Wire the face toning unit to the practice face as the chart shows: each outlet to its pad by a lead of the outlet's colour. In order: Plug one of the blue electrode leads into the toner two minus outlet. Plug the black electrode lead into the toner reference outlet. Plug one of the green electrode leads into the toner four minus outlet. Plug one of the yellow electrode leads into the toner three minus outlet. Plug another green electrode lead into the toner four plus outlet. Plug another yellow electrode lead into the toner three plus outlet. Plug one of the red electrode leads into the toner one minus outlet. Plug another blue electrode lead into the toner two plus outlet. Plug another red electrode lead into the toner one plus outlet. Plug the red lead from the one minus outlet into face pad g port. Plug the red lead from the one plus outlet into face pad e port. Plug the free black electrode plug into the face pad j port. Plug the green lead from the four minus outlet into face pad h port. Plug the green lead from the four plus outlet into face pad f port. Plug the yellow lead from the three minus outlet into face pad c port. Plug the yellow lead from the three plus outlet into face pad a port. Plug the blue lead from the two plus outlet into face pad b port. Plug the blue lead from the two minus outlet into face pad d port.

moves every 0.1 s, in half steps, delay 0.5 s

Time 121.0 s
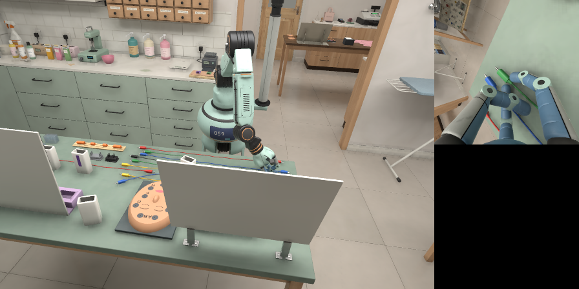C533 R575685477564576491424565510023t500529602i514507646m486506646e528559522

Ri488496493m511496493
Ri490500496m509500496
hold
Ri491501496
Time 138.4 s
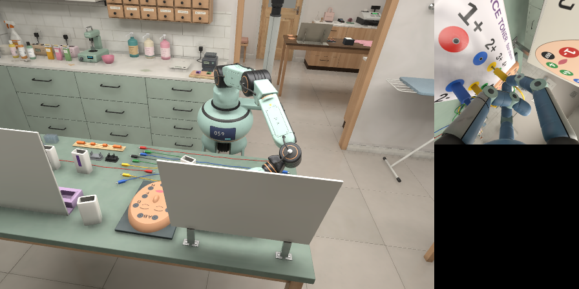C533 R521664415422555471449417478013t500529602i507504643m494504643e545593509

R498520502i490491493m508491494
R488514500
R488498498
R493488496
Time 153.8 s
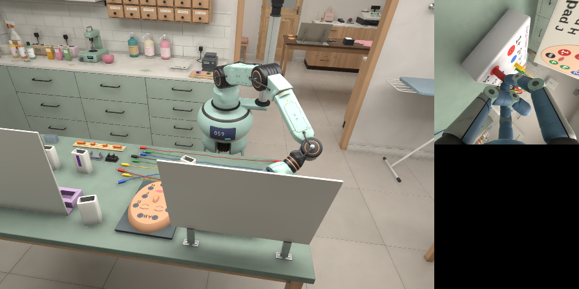C533 R544666427424556467447417483012t500528602i507500643m493501643e557588514

Ri497501502
hold
Ri498500500
hold
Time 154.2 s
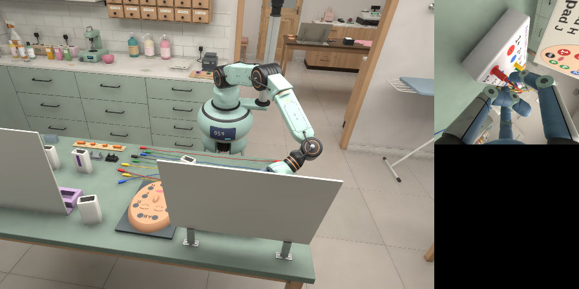C533 R544666427424556467447417483027t500529601i517506643m483507643e557588514

hold
R516486509501500496500
R534474521502502488500
R545470540504506472500
R543476552504510458500
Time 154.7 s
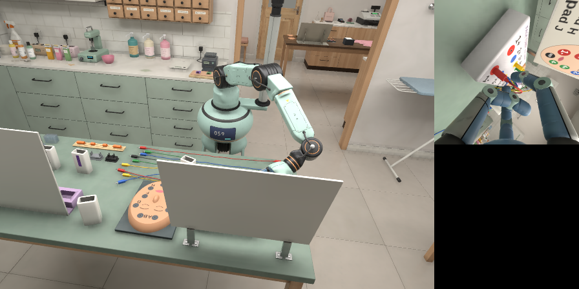C533 R544666427424556467447417483026t500529602i515508646m484508646e557588514

R537484561506512450500
R532496564507514446500
R527502567509514445500
R523506568509512445500
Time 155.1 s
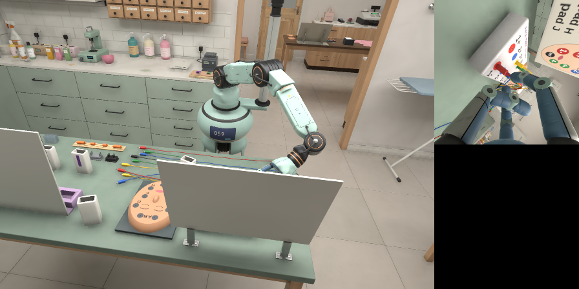C533 R549663430427561468441421483026t500529602i515508646m484508646e557585516

R519510567509514445500
R519512569509514445500
R519514567507512444500
R519516569508512442500
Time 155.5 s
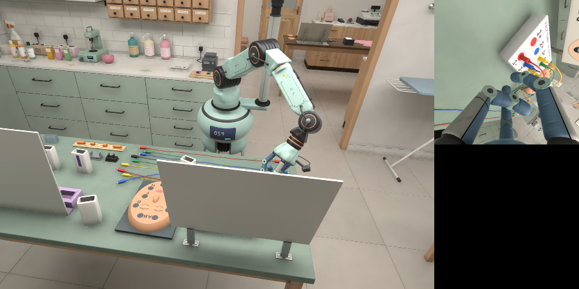C533 R558661443452584476415448487026t500529602i515508646m484508646e553567523

R517518569509514445500
R515520566509514447500
R516522560506512448500
R515522554506510452500
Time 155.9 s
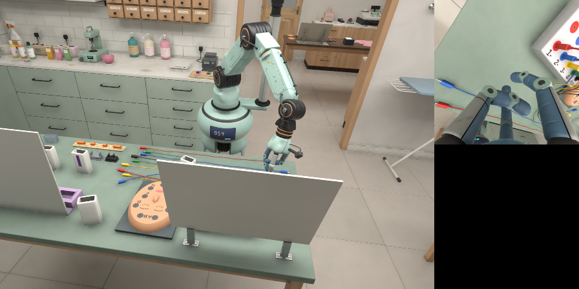C533 R564664458487598484401486494026t500529602i515508646m484508646e543552531

R514526552505510454500
R516530550507510455500
R518536542506508460500
R518538532502508468500
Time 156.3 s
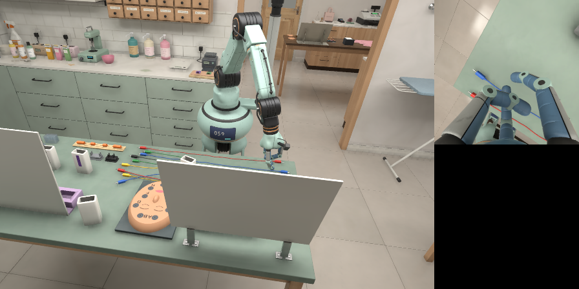C533 R569667473524596488403525504026t500529602i515508646m484508646e534545537

R513532517500506480500
R509524508500502490500
R505516503
R504510501
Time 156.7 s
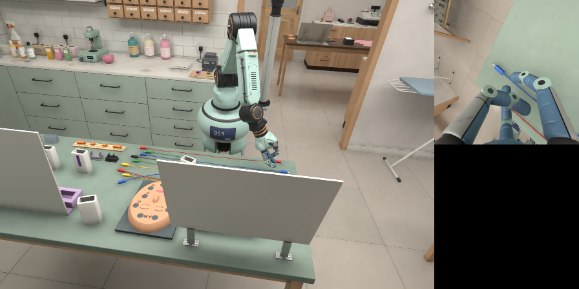C533 R573673484553584488417554512026t500529602i515508646m484508646e529545536

hold
hold
hold
R511512498
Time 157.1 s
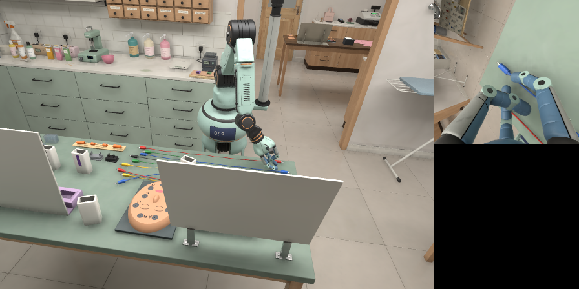C533 R576679487563577487425564515026t500529602i515508646m484508646e528550530

R523524497500502498500
R524526495
R517522495
R508512500
Ri501502501m501501501
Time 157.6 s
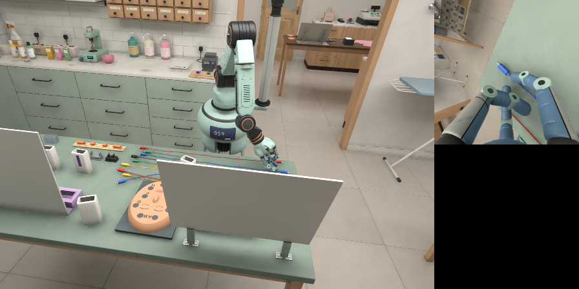C533 R577680487563577487425564515026t500529602i515508646m484508646e529551529

Ri502505502m500504503
Ri502507503m499506504
Ri490499500m510499500
Ri481493490m520492488
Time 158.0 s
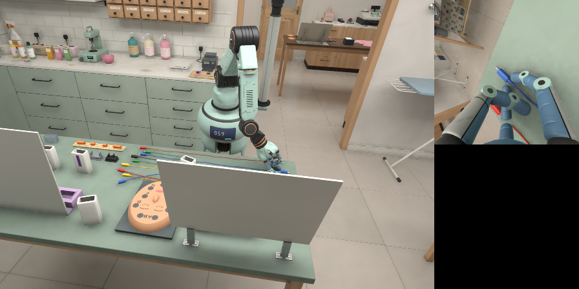C533 R581685486563576487425565516025t500529602i514507646m485508646e532556525

hold
Ri489497493m513495491
Ri490500495m511500494
Rm510501495
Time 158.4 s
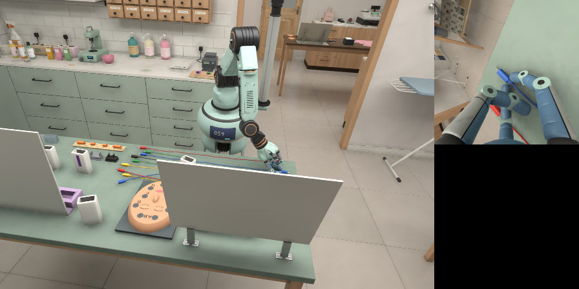C533 R581685486563576487425565516024t500529602i515507646m487506646e532556525

Rm509501496
hold
hold
hold
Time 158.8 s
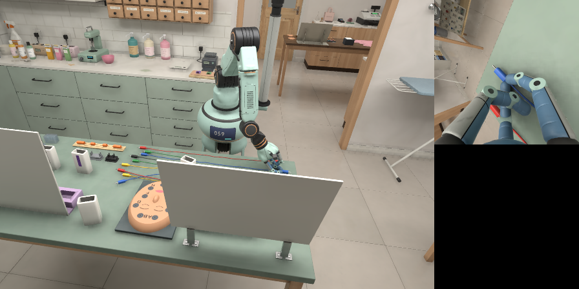C533 R581685486563576487425565516013t500529602i509502644m494501643e532556525

R494478499499500504500
R489452496500498508500
R484430491498494518500
R479420483498490530500
